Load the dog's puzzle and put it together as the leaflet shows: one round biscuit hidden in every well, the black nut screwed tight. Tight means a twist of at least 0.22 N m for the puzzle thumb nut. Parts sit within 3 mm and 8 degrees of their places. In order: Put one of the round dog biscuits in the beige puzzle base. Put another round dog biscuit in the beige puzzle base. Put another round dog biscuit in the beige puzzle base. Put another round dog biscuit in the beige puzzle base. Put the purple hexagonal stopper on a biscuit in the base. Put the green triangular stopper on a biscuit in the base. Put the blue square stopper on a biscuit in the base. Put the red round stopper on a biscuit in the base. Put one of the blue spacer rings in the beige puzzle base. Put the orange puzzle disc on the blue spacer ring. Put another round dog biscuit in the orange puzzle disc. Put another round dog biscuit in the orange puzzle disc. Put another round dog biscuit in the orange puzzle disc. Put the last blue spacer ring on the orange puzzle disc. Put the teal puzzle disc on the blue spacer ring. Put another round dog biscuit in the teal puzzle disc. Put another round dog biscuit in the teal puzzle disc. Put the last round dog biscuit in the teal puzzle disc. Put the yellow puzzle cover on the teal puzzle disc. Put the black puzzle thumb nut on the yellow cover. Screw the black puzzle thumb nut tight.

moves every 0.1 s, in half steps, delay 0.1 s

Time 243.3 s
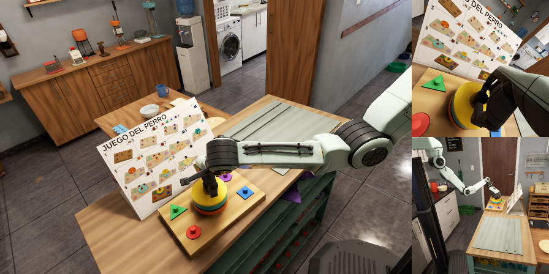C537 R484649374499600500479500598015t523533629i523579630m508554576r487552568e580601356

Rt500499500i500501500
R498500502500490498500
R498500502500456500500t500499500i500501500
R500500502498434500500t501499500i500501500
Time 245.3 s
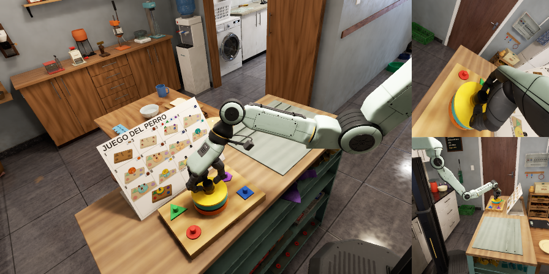C537 R483649374500600501414501449022t523527629i523584630m508552589r487549579e589607376

R498498498498424500500t500502500i500499500
R498498498498428500500t500505500i501495500
R500498498498436500500
R500498498500460498500t499504500i500495500
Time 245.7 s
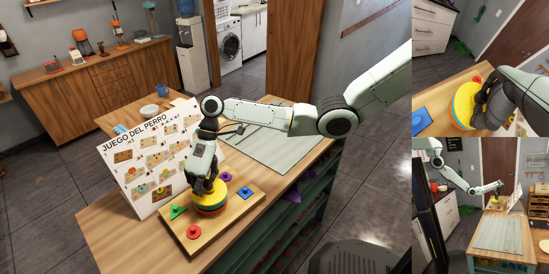C537 R482649374499600500454500411019t523529629i523582630m508552589r487549579e575596381

R500498500500486498500t500498500i500499500
Rt500500499i501497499m500500499r500500499
Rt500504498i501495498m500499496r500500496
R502500500500504500500t500506498i501493497
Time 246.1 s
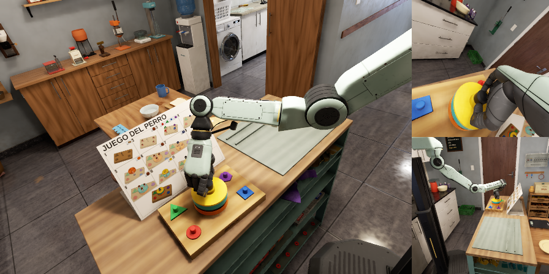C537 R482648373500600500471500404017t523530629i523581631m508553589r487549579e569590383

R500500502500526500500m500500496r500500496
R502500502500550500500t500507498i501492497m500500496r500500497
R502498502500566502500m500500496r500500497
R502498502500574502500t501506498m500500496r500501497
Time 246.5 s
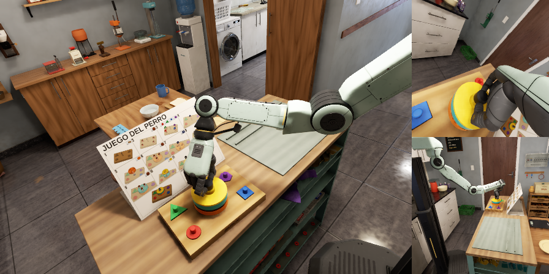C537 R482649374500600500453500412014t522532628i523579630m508552584r487549574e575596381

R502500502500574500500t502506498m500500496r500501497
R502500502500572500500m500500496r500501497
R502498500500570502500
R502498500500570502500m500501498r500501498
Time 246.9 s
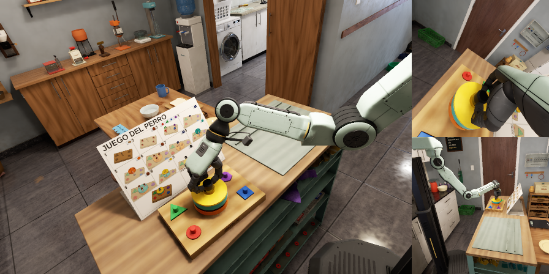C537 R483648374501600500417501444014t522533628i523579630m508552579r487550571e589607376

R502500500500568502500
R500500500502566500500
R500500500502564500500m500501499r500501499
R500500500502564502500
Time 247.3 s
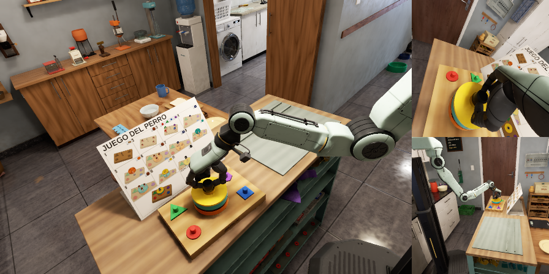C537 R483648374500600499400500499014t522533628i523579630m508553576r487551568e596612370

R500500500502566500500
R500500500502566500500
R500500498502568500500
R500500498500570500500
